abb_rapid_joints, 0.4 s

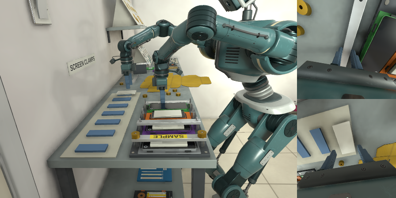R joints 114 39 -125 82 -68 75 51, 535 -266 58, -1 0 -100, -29 -96 0, 66. L joints 110 -1 -117 91 -67 63 65, 400 -64 13, -1 -2 -100, 29 96 -2, 26. Torso joints 299. Base. Camera 639 795 343, -18 -92 -34, -97 22 -7
T_ROB_R: MoveAbsJ [113.7,39.2,-125.1,81.6,-68.2,74.7,50.6], vmax, fine, tool0;
T_ROB_R: g_MoveTo 66.1;
T_ROB_L: MoveAbsJ [110.0,-1.0,-117.3,90.9,-67.4,62.9,64.5], vmax, fine, tool0;
T_ROB_L: g_MoveTo 25.7;
Set_torso [298.5];
Set_base [0.0,0.0,0.0];

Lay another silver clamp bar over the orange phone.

T_ROB_R: MoveAbsJ [113.7,39.2,-125.1,81.7,-68.2,74.7,50.6], vmax, fine, tool0;
T_ROB_L: MoveAbsJ [110.7,-0.7,-116.8,91.0,-66.9,63.5,64.4], vmax, fine, tool0;
T_ROB_L: g_MoveTo 9.5;
